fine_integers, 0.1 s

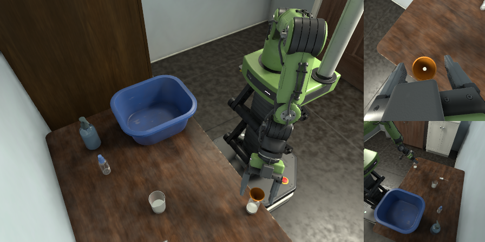R 393 361 115, 48 37 -80, 69 -72 9, 79. Camera 760 596 925, -30 -58 -76, -87 49 -3
39291,36100,11532,-26117,-11040,-9256,7950

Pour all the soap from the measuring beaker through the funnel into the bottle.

39262,36055,11484,-26112,-11036,-9269,7950
